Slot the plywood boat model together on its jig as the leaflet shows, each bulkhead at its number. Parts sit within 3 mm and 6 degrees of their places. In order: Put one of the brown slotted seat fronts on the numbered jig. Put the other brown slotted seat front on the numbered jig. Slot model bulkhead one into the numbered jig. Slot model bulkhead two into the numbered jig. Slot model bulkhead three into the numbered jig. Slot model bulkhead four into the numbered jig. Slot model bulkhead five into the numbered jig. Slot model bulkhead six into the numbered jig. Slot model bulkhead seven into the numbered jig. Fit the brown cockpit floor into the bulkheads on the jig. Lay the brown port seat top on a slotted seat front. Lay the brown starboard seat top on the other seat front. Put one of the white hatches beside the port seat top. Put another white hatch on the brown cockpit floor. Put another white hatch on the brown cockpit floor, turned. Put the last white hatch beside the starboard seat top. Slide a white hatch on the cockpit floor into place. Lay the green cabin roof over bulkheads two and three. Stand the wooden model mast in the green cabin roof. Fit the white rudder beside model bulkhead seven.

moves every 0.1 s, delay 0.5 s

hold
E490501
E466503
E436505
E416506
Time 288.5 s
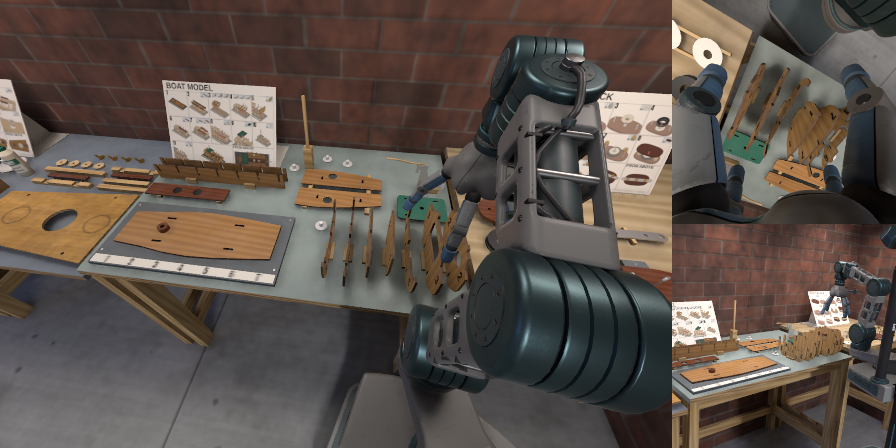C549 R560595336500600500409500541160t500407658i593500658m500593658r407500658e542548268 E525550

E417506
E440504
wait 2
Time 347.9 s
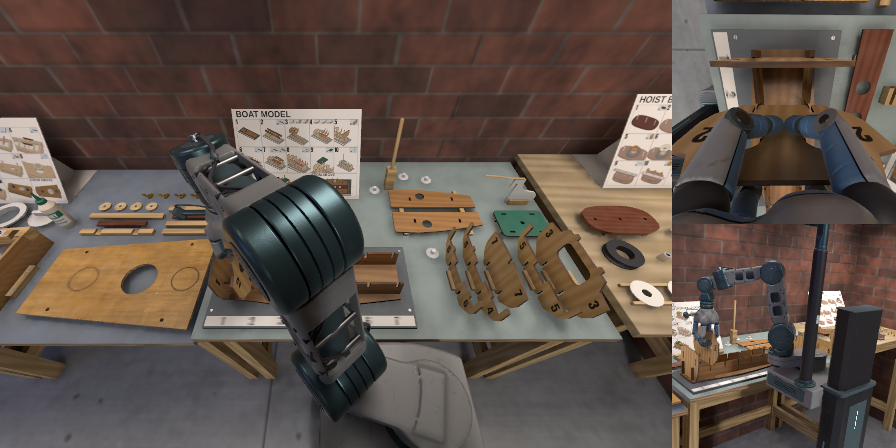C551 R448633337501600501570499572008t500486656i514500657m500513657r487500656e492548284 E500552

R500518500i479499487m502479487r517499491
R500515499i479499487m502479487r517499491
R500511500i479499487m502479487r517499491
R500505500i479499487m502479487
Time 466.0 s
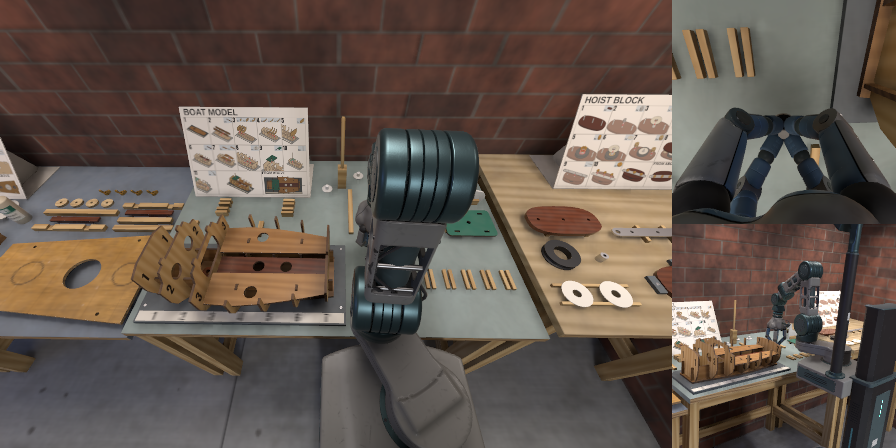C551 R525653360500600500434500576009t500486656i514500657m500514656r486500657e521546301 E500552

R455475479499510501500
R452485478499511501500
R450494477499511500500
R449500475499510500500
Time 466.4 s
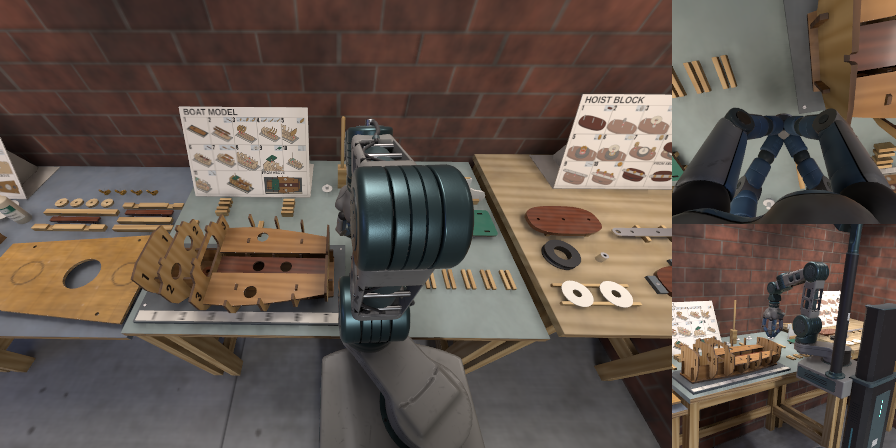C551 R511636355501600501446499584008t500486656i513500656m500514656r486500657e516546286 E500552

R449504474499509501500
R451505474500509501500
R452506473500510501500
R452506471500510501500
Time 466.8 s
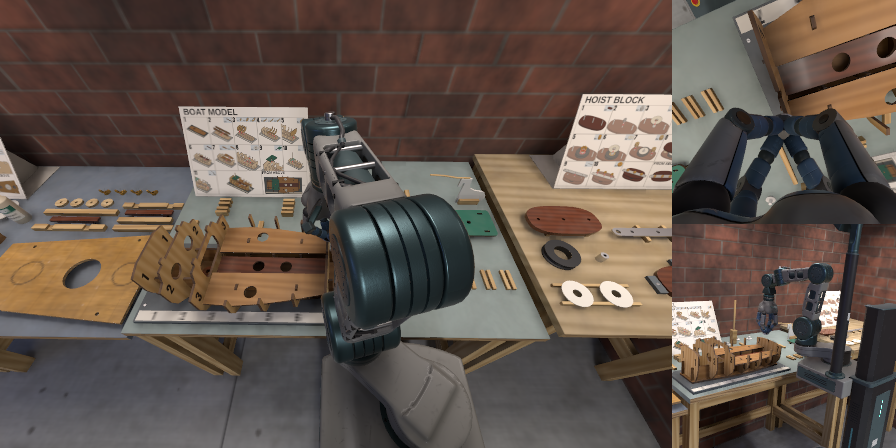C551 R492628346501600501460499592008t500486656i513500656m500514656r486500657e513546278 E500552

R454506471500509501500
R458506473500508501500
R464509476500507501500
R474510483500506501500
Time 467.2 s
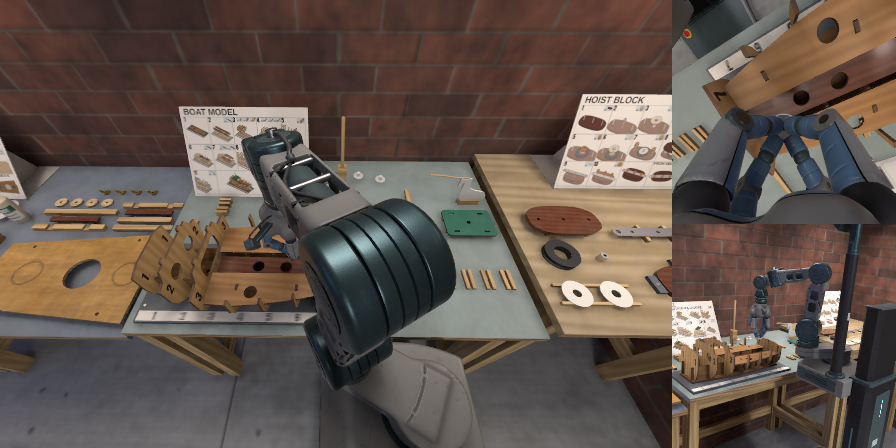C551 R471630335501600500473500596008t500486656i513500656m500514656r486500657e508546275 E500552

R488508491
R497504498
hold
hold
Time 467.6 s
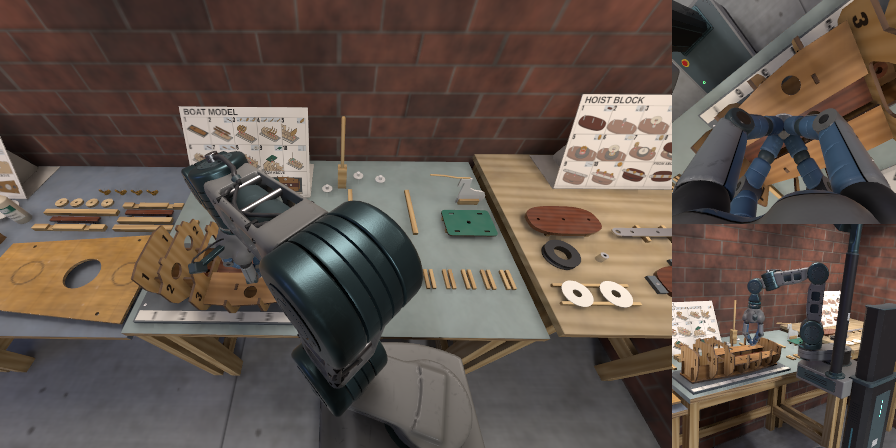C551 R453633323501600500485500599008t500486656i513500656m500514656r486500657e501546274 E500552

R501500500
hold
hold
hold
